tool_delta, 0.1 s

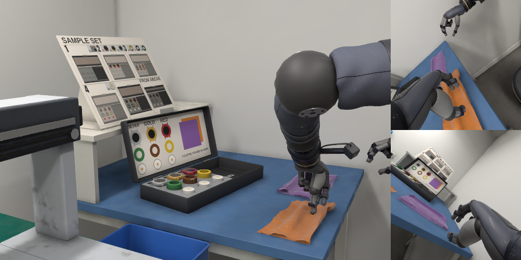R 546 350 1185, -53 70 47, -58 -71 40, 31, tips 15 24 125, 24 69 126, 6 70 125, -10 40 66, -21 39 59. L 298 382 949, 1 100 2, -51 2 -86, 47, tips 15 -16 124, 24 -78 125, 6 -78 125, -10 -40 66, -21 -39 59. Base. Camera 432, 0 20 98, 100 0 0

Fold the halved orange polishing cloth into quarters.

R500500500500500500499t500500500i500499500m500500500l499500500 L498500513500500500501t500500500i500500500m500500500r500500500l500500500
